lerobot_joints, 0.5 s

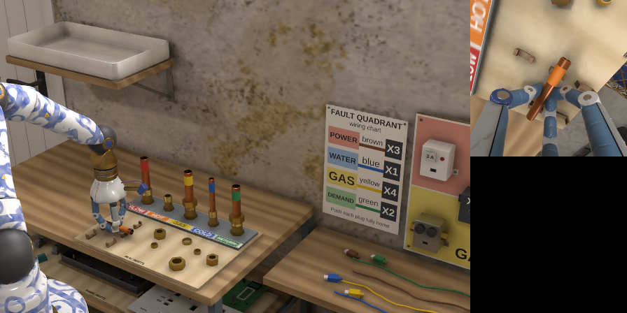R joints -59 42 -54 110 44 51 163, 474 131 26, 0 -1 -100, -100 2 0, 7, tips 0 -19 146, 8 5 143, -3 5 144. Torso joints 524. Base. Camera -629 -1033 994, 74 51 -44, 56 -83 -2
{"j1.pos": -58.9, "j2.pos": 42.2, "j3.pos": -54.1, "j4.pos": 110.2, "j5.pos": 43.9, "j6.pos": 51.1, "j7.pos": 162.9, "grip.pos": 5, "thumb_x.pos": 0.0, "thumb_y.pos": -18.8, "thumb_z.pos": 146.0, "index_x.pos": 8.1, "index_y.pos": 5.4, "index_z.pos": 142.8, "middle_x.pos": -2.5, "middle_y.pos": 5.2, "middle_z.pos": 144.4, "t1.pos": 524.1, "forward.pos": 0.0, "left.pos": 0.0, "turn_left.pos": 0.0}

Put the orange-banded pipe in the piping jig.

{"j1.pos": -59.8, "j2.pos": 40.5, "j3.pos": -55.7, "j4.pos": 109.8, "j5.pos": 42.0, "j6.pos": 50.9, "j7.pos": 162.1, "grip.pos": 5, "thumb_x.pos": 0.0, "thumb_y.pos": 0.9, "thumb_z.pos": 136.0, "index_x.pos": -9.6, "index_y.pos": -5.9, "index_z.pos": 129.4, "middle_x.pos": 17.3, "middle_y.pos": -10.5, "middle_z.pos": 126.7, "t1.pos": 524.2, "forward.pos": 0.2, "left.pos": 0.0, "turn_left.pos": 0.0}
